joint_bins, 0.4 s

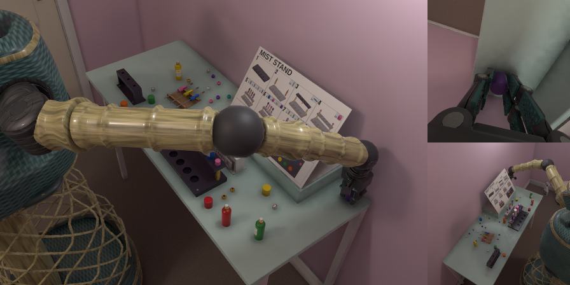R joints 109 48 26 62 -44 -45 -11, 872 -657 812, 19 5 -98, -2 100 5, 28. Torso joints 656. Base. Camera 25 -1104 1901, 39 59 -71, 83 -55 0

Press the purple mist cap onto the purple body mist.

147 131 125 136 121 117 134 0 128 128 128 128
